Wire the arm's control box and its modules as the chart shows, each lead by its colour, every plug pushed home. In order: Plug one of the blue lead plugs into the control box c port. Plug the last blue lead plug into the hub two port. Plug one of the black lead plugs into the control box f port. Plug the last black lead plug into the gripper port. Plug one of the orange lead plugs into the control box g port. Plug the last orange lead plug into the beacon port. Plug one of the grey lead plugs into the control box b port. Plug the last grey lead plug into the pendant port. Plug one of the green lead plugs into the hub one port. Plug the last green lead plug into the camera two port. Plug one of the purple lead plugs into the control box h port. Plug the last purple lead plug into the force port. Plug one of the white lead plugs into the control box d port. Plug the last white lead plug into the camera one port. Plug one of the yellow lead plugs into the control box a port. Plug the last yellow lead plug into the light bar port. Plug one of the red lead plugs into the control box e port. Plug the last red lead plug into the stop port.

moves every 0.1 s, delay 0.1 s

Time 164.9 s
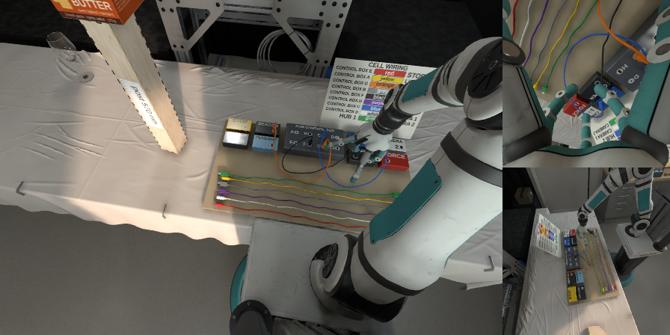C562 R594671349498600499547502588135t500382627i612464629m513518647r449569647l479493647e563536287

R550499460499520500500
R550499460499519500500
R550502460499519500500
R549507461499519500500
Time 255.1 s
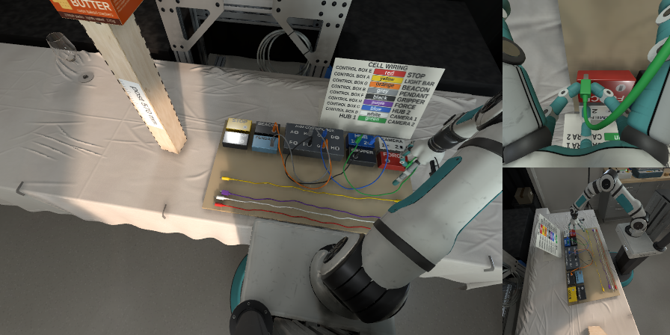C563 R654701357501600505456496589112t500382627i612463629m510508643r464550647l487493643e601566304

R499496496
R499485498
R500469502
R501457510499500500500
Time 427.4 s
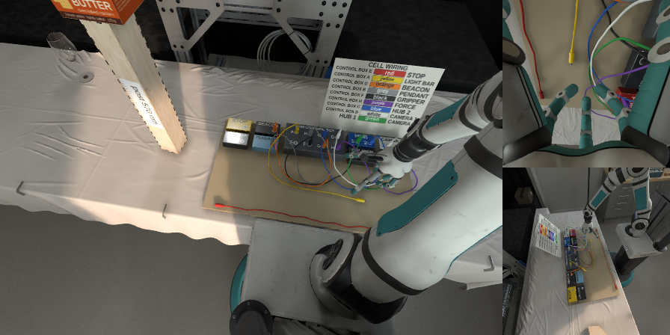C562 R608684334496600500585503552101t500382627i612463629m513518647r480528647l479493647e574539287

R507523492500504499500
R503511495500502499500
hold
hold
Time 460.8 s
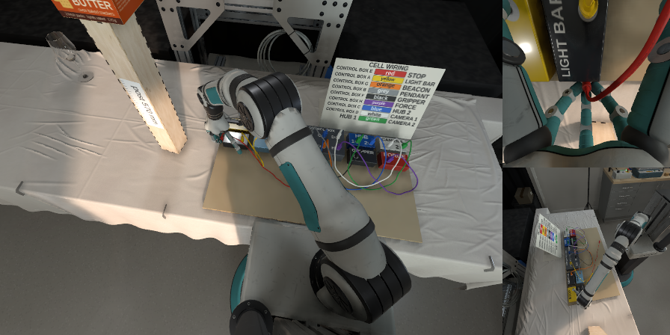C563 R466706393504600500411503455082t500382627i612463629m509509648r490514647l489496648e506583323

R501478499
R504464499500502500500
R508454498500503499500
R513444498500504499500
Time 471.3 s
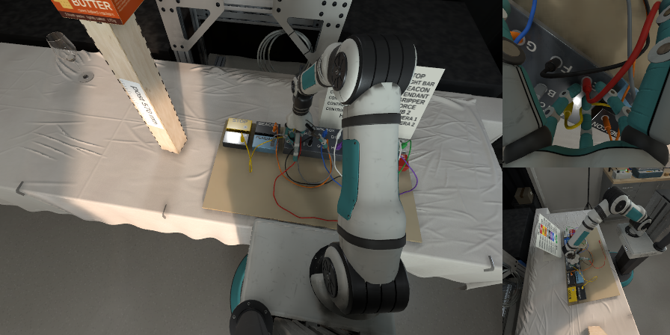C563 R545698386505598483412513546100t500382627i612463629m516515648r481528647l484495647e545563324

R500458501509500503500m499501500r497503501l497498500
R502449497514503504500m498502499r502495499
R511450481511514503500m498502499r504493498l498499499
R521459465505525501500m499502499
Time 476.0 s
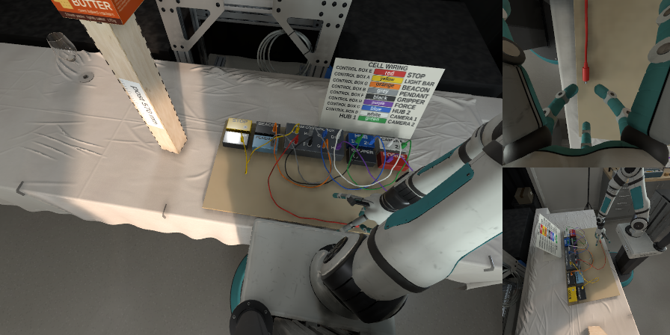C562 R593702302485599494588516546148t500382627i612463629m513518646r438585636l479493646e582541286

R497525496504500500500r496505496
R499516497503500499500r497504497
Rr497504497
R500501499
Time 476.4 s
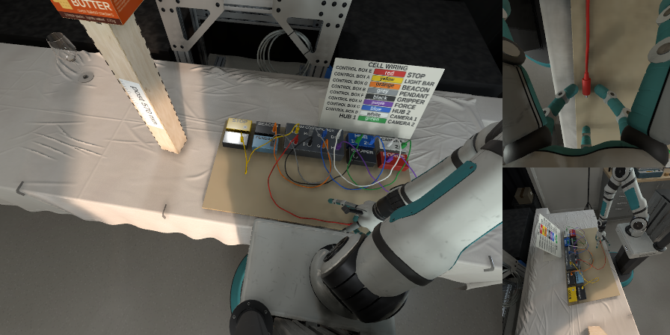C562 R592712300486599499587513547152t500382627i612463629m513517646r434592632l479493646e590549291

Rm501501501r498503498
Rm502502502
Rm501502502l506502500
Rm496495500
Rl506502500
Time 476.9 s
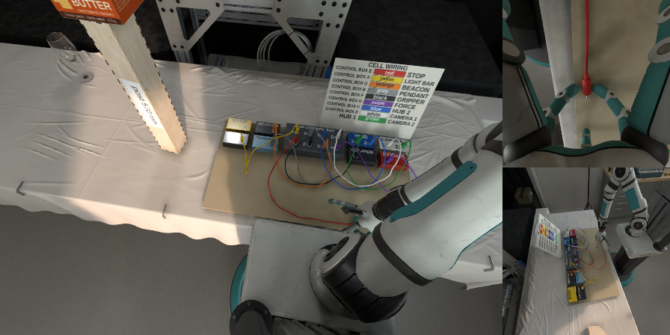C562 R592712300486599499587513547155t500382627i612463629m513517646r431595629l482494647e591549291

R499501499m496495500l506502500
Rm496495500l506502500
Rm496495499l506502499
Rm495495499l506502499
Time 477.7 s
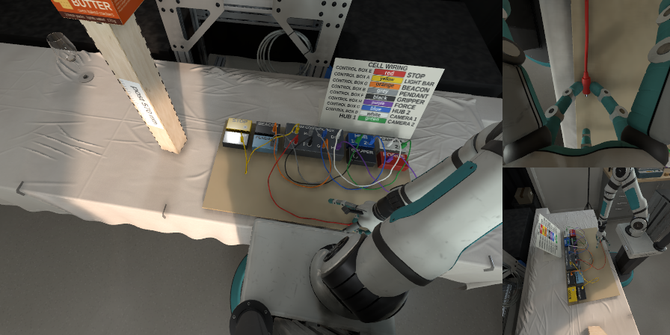C562 R593711301486599499587513547150t500382627i612463629m508510648r431595629l488496649e590549291

Rm491493495l508506495
Rm489492493l505506496
Rm490491492l508506494
Rm490489492l512506493
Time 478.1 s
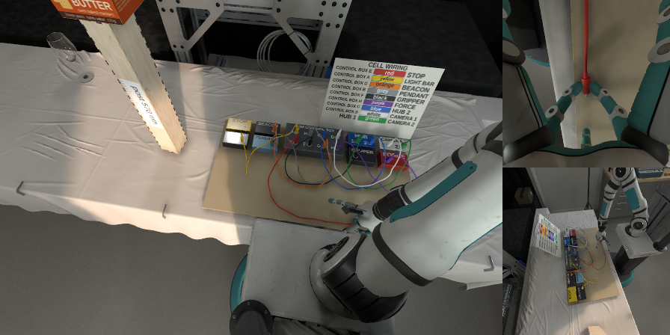C562 R593711301486599499587513547149t500382627i612463629m507510648r431595629l488495649e590549291

Rm491490493
hold
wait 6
R498496500499500502500
R499489500497500503500
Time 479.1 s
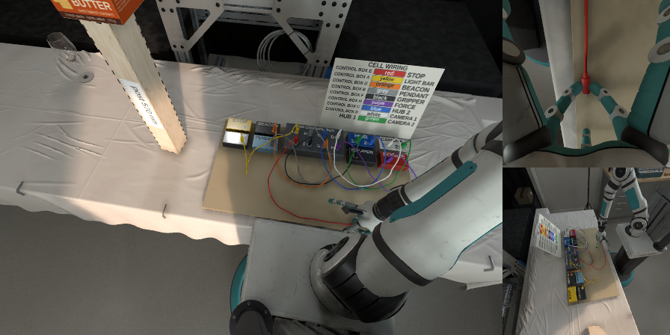C562 R593711301486599499587513547149t500382627i612463629m508509648r431595629l488495649e590549291

R501482500497500502500
R501480499498499501500
R500486499
R500494499499500500500
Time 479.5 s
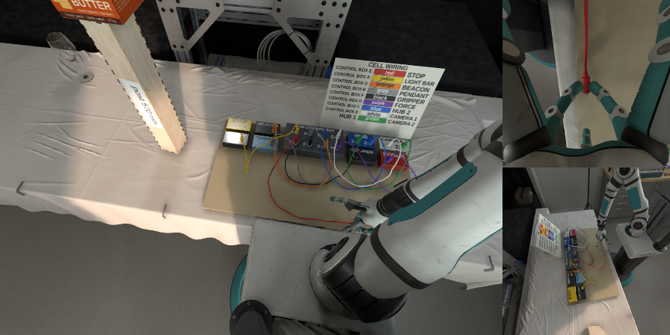C562 R592705300483598496587517547149t500382627i612463629m508509648r431595629l488495649e586544288

Rm490490492
R500500500
hold
Rr501499500
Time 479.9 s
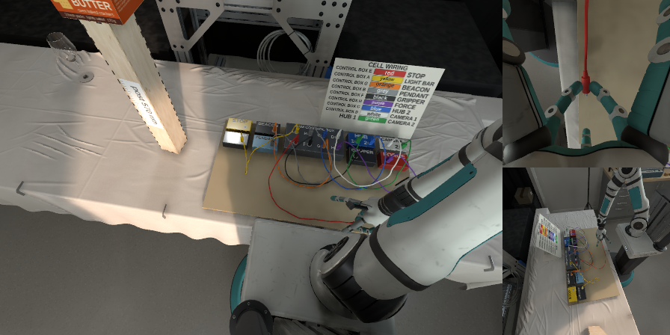C562 R592704300483598495587517547149t500382627i612463629m508508648r431595629l488494649e585543287

Rr507490509
Rr508489510
Rr508488509l512506493
Rr508488508
Rr509488507
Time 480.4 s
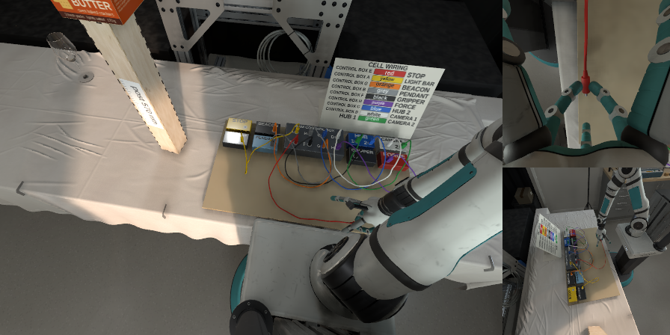C562 R592704300483598495587517547140t500382627i612463629m508508648r438585638l489494649e585543287

Rr509488506l511507493
Rr509487506
Rr509487505
Rm490490492r509487504
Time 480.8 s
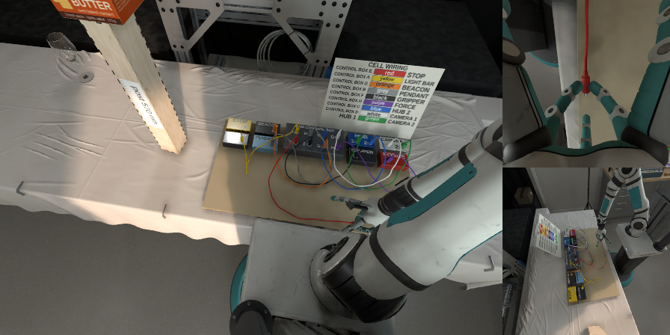C562 R592704300483598495587517547128t500382627i612463629m508508648r449570646l489494649e585544287

Rr510487503
hold
hold
hold
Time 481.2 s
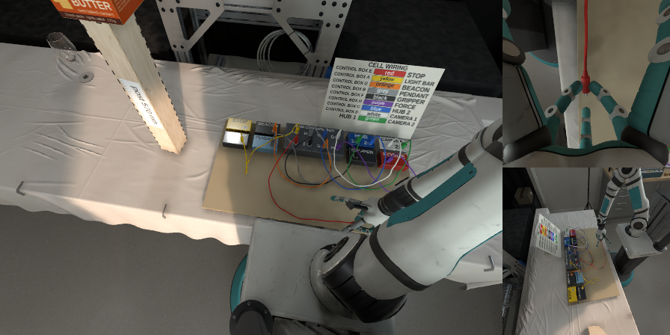C562 R592704300483598495587517547116t500382627i612463629m508508648r460555651l489494649e585544287

R500489508
R499477518
R494468532
R488464541500499501500
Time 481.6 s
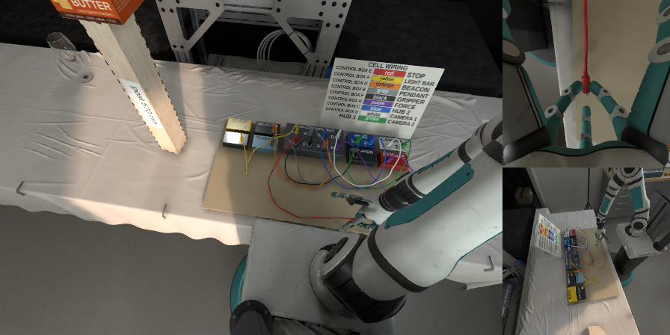C562 R592698306483598495587517547114t500382627i612463629m508508648r461553651l489494649e577539285

R484458540500497501500
R481453534501493500500
R472455528501484500500
R461463524501474500500
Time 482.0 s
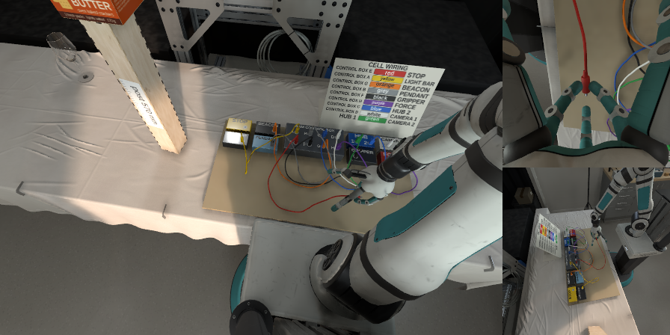C562 R585680322484599494583517554114t500382627i612463629m508508648r461553651l489494649e562533277

R452478526501467500500
R447491529501463500500
R445498530501462500500
R445500530502462500500
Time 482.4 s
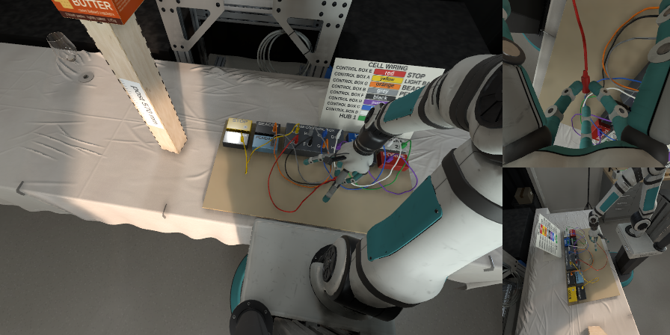C562 R564671334491599488548515587114t500382627i612463629m508508648r461553651l489494649e553532278

R445501530502462501500
R445500530502461501500
R445500530502461501500
R445500530502462501500
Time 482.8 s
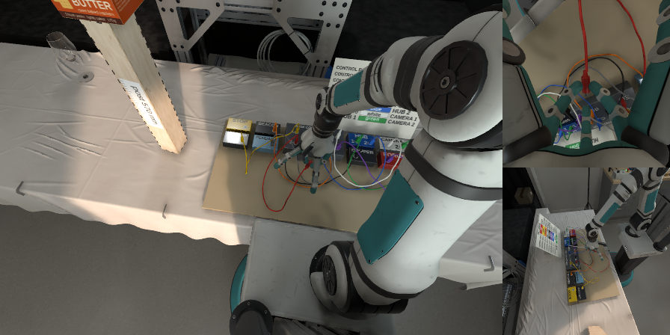C562 R541671347499599487494513599114t500382627i612463629m508508648r461553651l489494649e545535287

R446500530502462502500
R446500530502462502500
R447500530502462502500
R447500530502462502500
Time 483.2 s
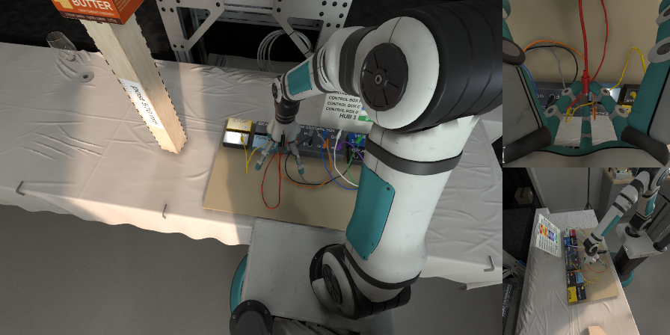C563 R518672360504599490441511580114t500382627i612463629m508508648r461553651l489494649e535540296

R447499530502462502500
R447499530502462503500
R447499531502462503500
R447500531501462503500
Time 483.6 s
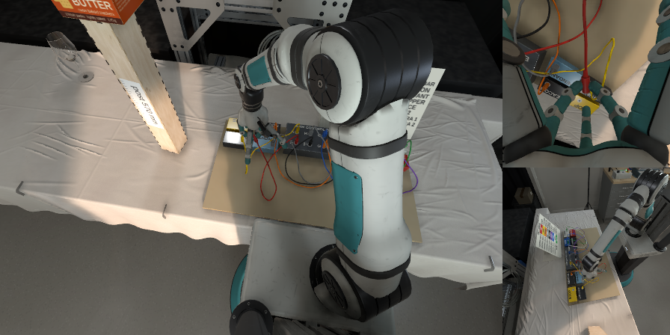C563 R498672372506600494410508543114t500382627i612463629m508508648r461553651l489494649e527546302

R447502531501463502500
R449508531501464502500
R454522527501467503500
R462536523500472503500
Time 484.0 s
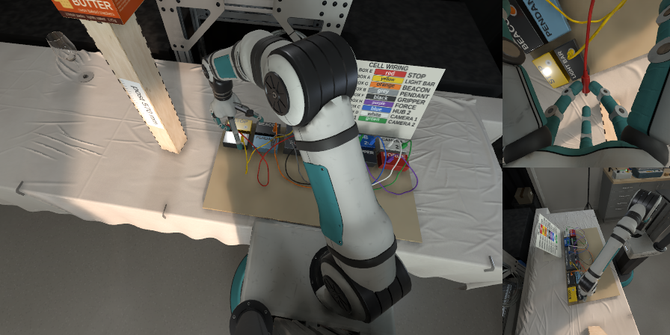C563 R475673386506600498401505489114t500382627i612463629m508508648r461553651l489494649e516558311

R477548516500479502500
R490553510501486501500
R502544503501493501500
R509530499
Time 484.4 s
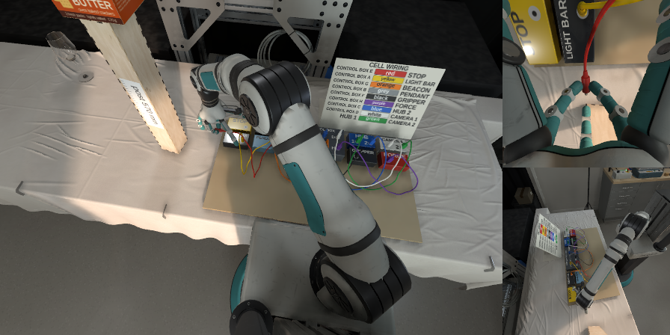C563 R464695394504600498411503455114t500382627i612463629m508508648r461553651l489494649e507578321

R508517498
R503510498
R500506499
R499505500
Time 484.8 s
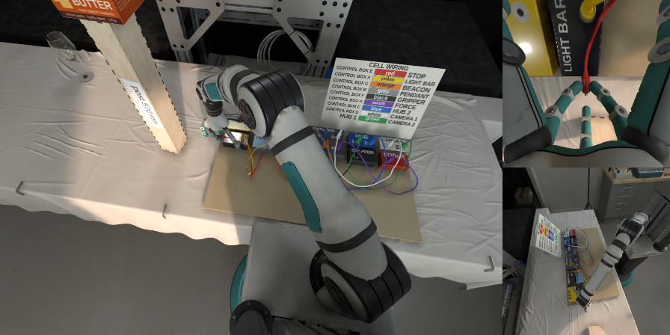C563 R466702393504600499411503455114t500382627i612463629m508508648r461553651l489494649e507580323

R500506499
R501506499
R502506498
R503505498
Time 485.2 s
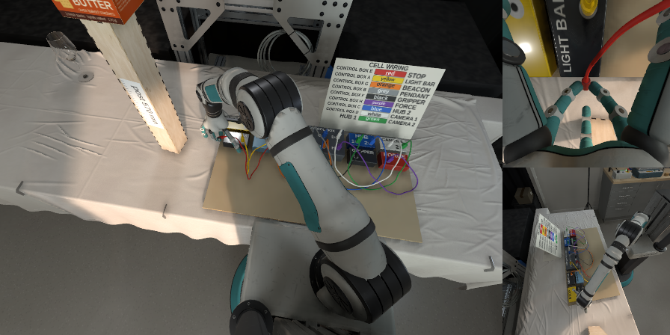C563 R465704394504600499411503455114t500382627i612463629m507508647r461553651l489494648e506582323

hold
hold
hold
hold
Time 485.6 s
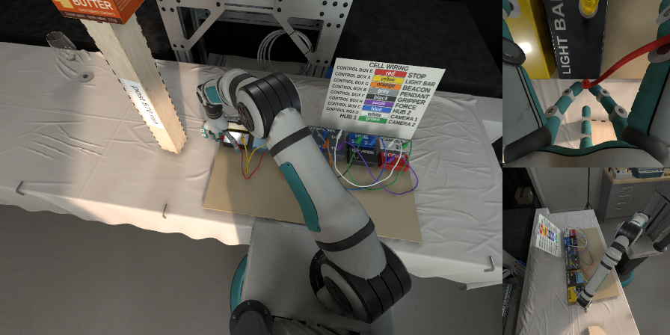C563 R465705394504600499411503455114t500382627i612463629m506509647r461553651l489496648e506583323

Rr504494499
Rr509487500
Rr509488500
Rr507490500
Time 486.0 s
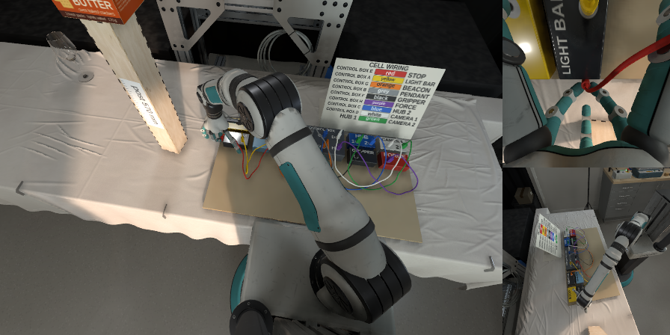C563 R465706394503600499411503455107t500382627i612463629m506508647r467545651l490497647e507583323

Rm491490492r507491500
Rr506492500
Rr506492500
Rr506492499l511503493
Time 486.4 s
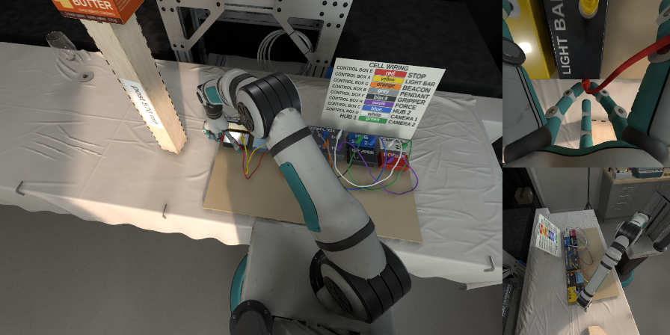C563 R465705394503600499411503455099t500382627i612463629m506508647r474536651l489498648e507583323

hold
hold
hold
Rr506491498
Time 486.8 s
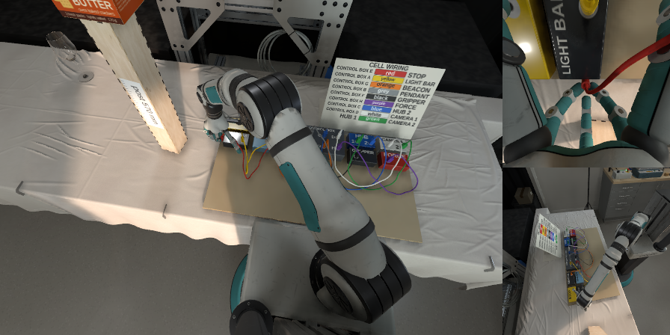C563 R465706394503600499411503455092t500382627i612463629m505508647r480528650l489497647e507583323

Rr506492499l511504493
Rm491490492r506492499
Rr506492498l511505493
Rr505492498
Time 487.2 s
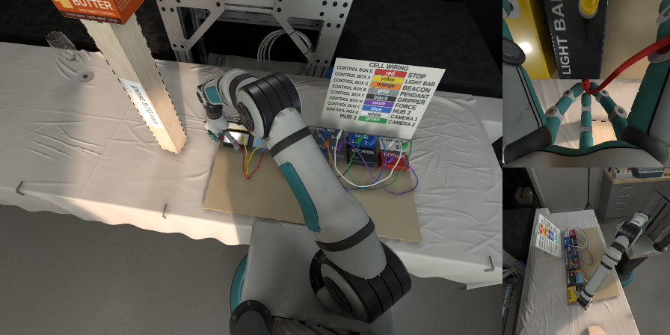C563 R465706394503600499411503455086t500382627i612463629m505508647r485521649l489498647e507583323

hold
hold
hold
hold
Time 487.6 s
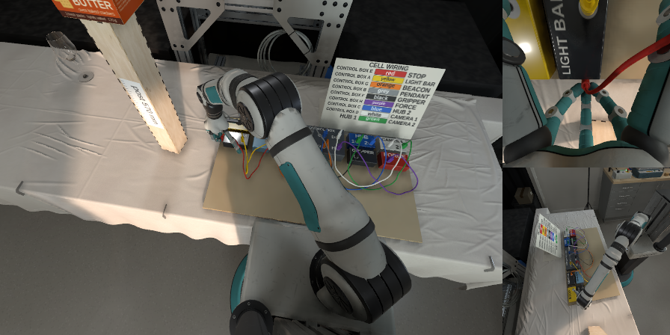C563 R465706394503600499411503455080t500382627i612463629m505508647r490513647l489498647e507583323

hold
R504501498
R506503498
R507504498
R508504498
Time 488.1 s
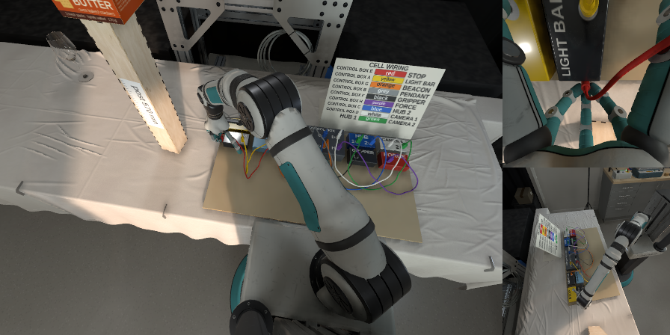C563 R466707394503600499411503455081t500382627i612463629m504509647r490513647l488499647e507583324

R507503498
R505501498
R502498498
R499495499
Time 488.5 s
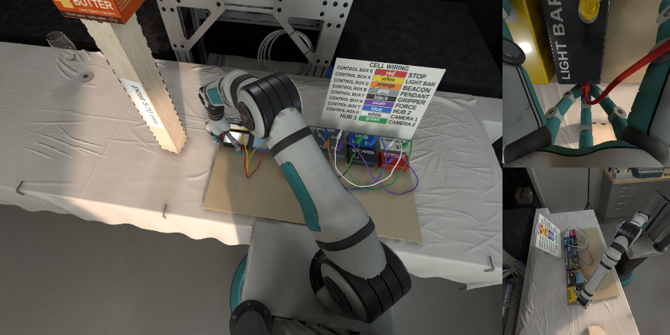C563 R467707394503600499411503455082t500382627i612463629m503510647r489514648l487500647e507583324

hold
R501497499
hold
hold
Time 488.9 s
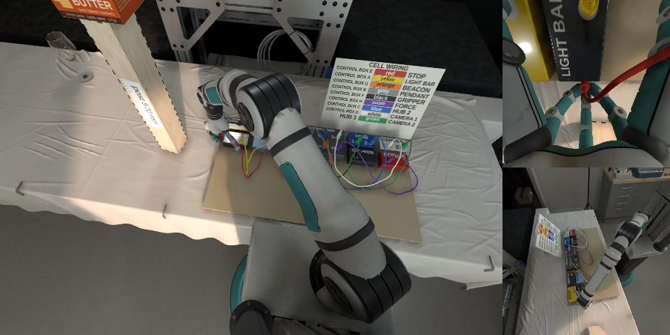C563 R465706394503600499411503455080t500382627i612463629m504508647r490514647l488499647e507583323

R503499499
R504499499
hold
R504498499
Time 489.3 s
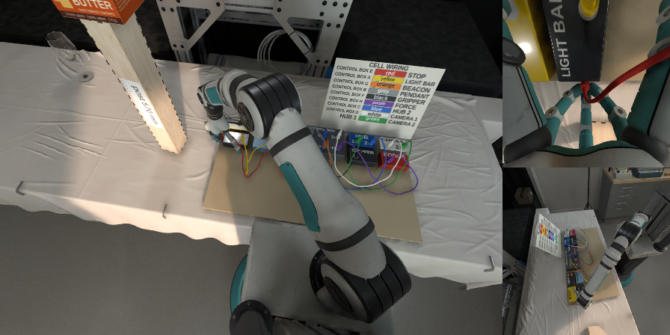C563 R466706394503600499411503455080t500382627i612463629m504508647r490514647l488499647e507583324

hold
hold
Rm503505500l497499500
Rm504505501l495499500
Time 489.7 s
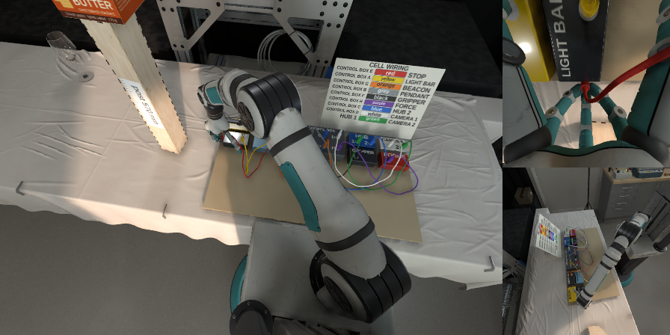C563 R466706394503600499411503455081t500382627i612463629m504509647r490514647l488499647e507583324

Rm504505500l494498500
Rm505505500l496498500
Rm502502500r501500499l500499500
Rm500500501l503500500
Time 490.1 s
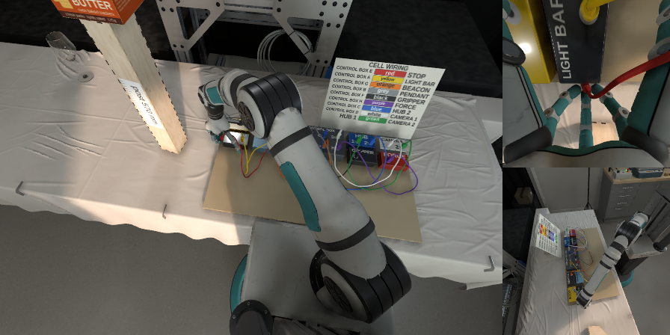C563 R466706394504600499411503455086t500382627i612463629m509515647r490513647l482497647e507583324

Rm498498500r502499498l504501500
hold
Rr501498498l504502500
Rr500498499l505502499
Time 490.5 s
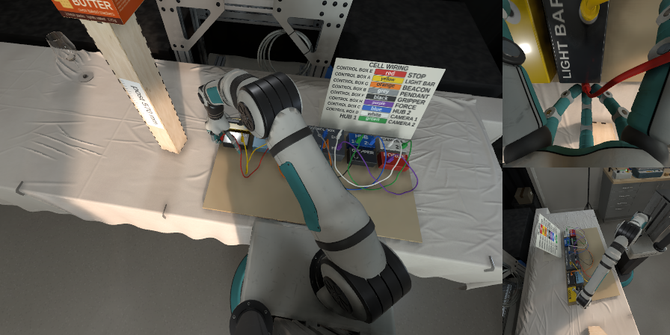C563 R466706394504600499411503455084t500382627i612463629m508514647r491513646l485498648e507583324

Rr499498500l505502499
Rr499498502l505501498
Rr499497501l504501498
Rr499498501l501500498
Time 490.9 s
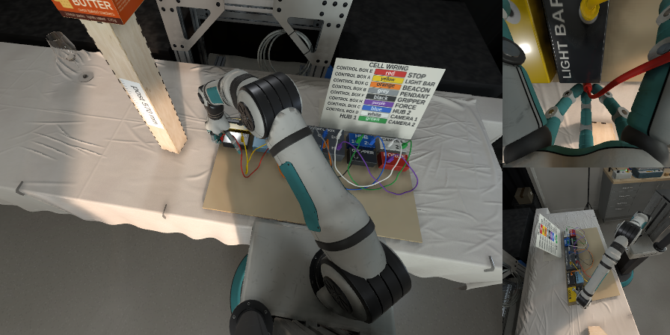C563 R466706394504600499411503455084t500382627i612463629m508514647r490512647l487499648e507583324

Rm499499499l498499499
R501498498
Rr501501499l499500500
Rr502502498
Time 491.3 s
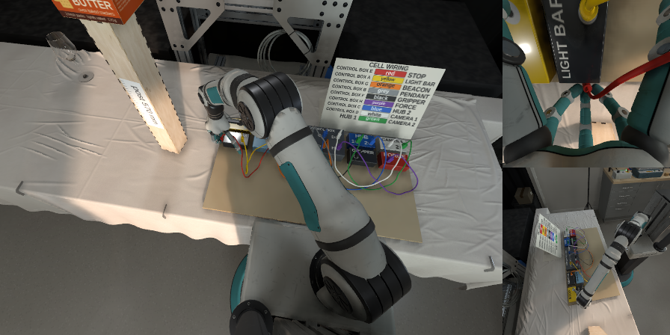C563 R466706393504600499411503455084t500382627i612463629m508514647r489512648l485497647e507583324

Rr502505499
Rm500499500r502504498
Rr501501499
Rr499498500l501501500
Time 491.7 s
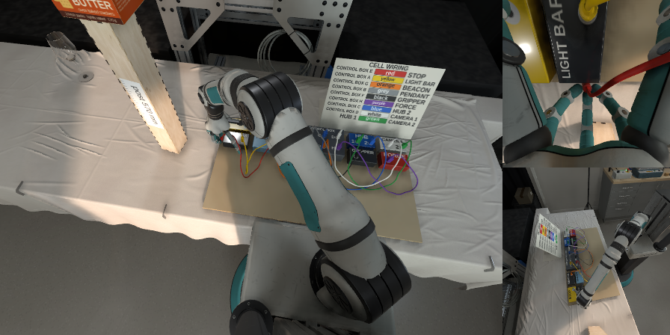C563 R466706393504600499411503455085t500382627i612463629m508514647r492516645l485498647e507583323

hold
Rr499498501
Rm499499500
R502499499l502500500
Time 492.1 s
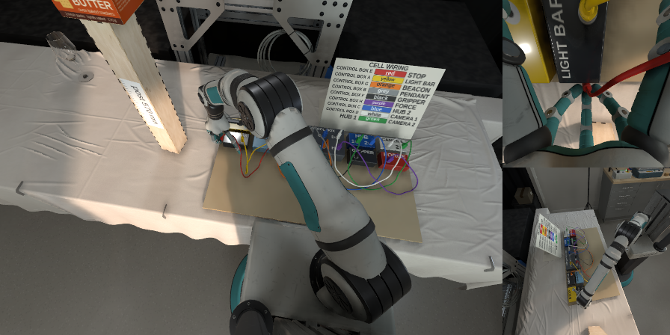C563 R466706393504600499411503455085t500382627i612463629m508514647r490514646l485498648e507583324

R503499499
R504499499m499499499l502500499
R504499498m499498498r501498499
Rm499498497r502497499l503500498
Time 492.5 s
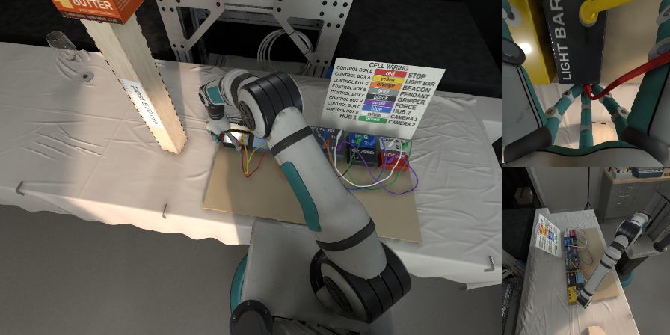C563 R467706393504600499411503455085t500382627i612463629m507514647r490514647l485498648e507582323

Rm500497497r503495498
Rl503500497
Rm500496499r504494498
hold
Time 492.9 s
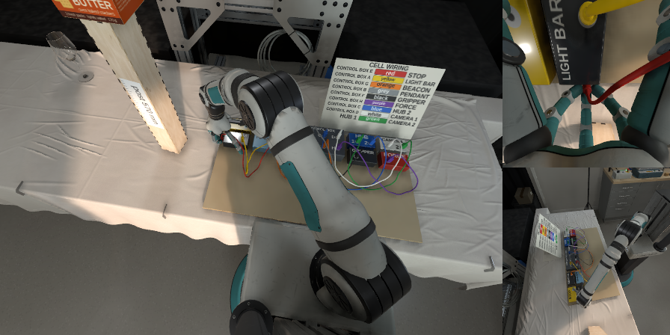C563 R467706393504600499411503455084t500382627i612463629m508514645r490513647l486498647e507582323

hold
R503498499
Rm499501501r497504500l500501502
Rm498501502r496506500l503503501
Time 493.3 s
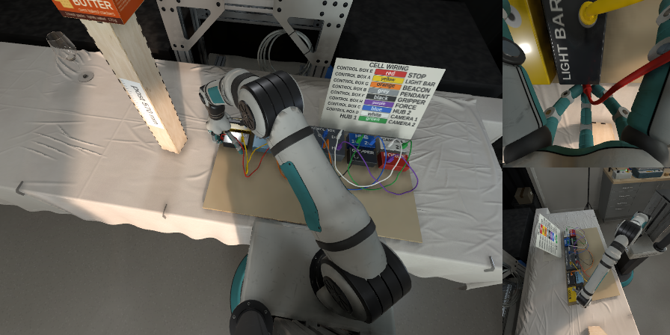C563 R467706393504600499411503455085t500382627i612463629m508514647r490514648l486498646e507582323

Rm497501501l504503500
Rm497499500r498504499l504502499
Rm497497498r501499499l504500499
Rm498494496r502497499l504499498
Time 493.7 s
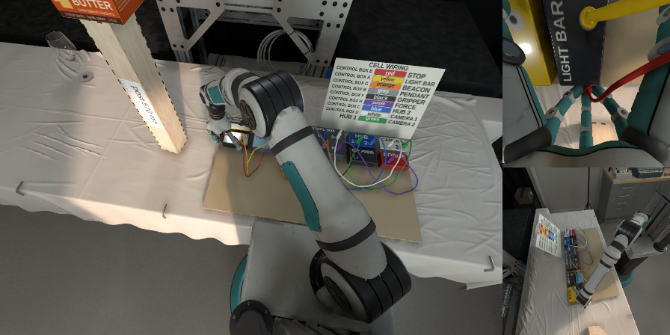C563 R468706393504600499411503455090t500382627i612463629m507516649r487519647l486500648e507582323

hold
hold
R501499499
hold
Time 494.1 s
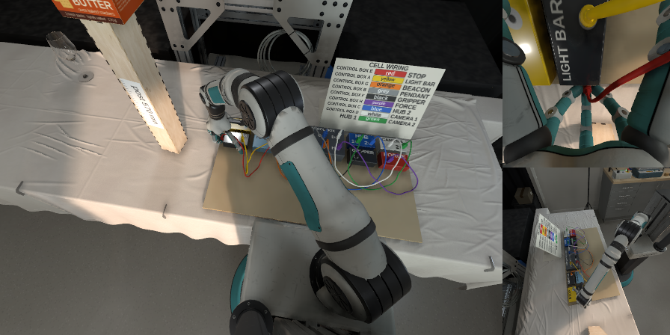C563 R468706393504600499411503455087t500382627i612463629m507514647r488516647l486498648e507582323

hold
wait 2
R502499499
hold
hold
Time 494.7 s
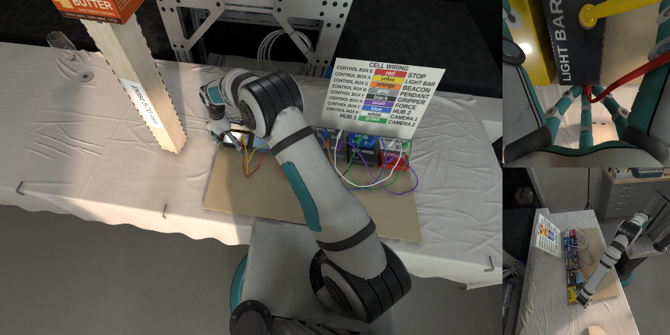C563 R468706393504600499411503455087t500382627i612463629m508514647r488516647l486498648e507582324

Rm498493499r501498500l505498498
Rm500492499r502497500l509497497
Rm501491499r503496499l513496495
Rm501491499r503496499l513496495
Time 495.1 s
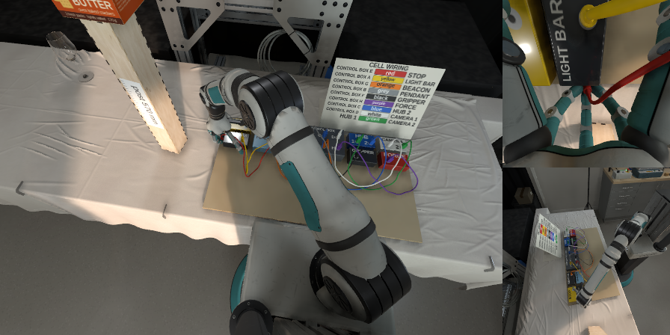C563 R468706393504600499411503455085t500382627i612463629m509512648r489515647l488496648e507582323

Rm500491499l513497494
Rm497491497r501497498l514499493
hold
R504499498
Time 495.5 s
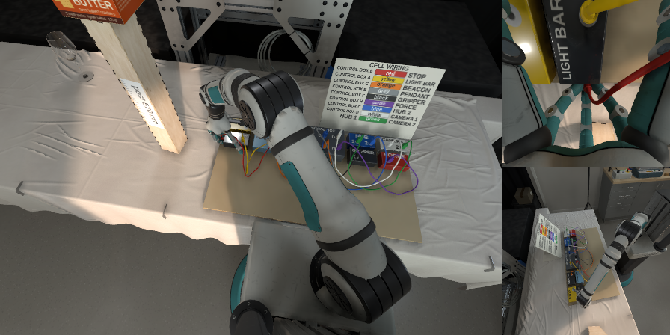C563 R467706393503600499411503455083t500382627i612463629m510510650r491513647l490495648e508582323

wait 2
Rm491492494r498504501l512506493
Rr498505501l513506492
Rm491491494r497506502
Rm493489494r500501501l514503492
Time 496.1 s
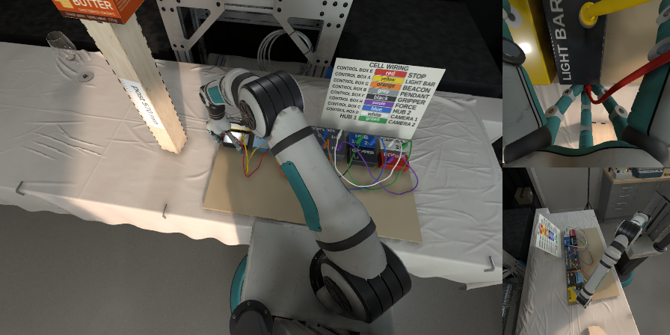C563 R468706393503600499411503455085t500382627i612463629m509511650r489516647l489496648e508582323

Rm493489493r501498500
hold
Rr501498499
hold
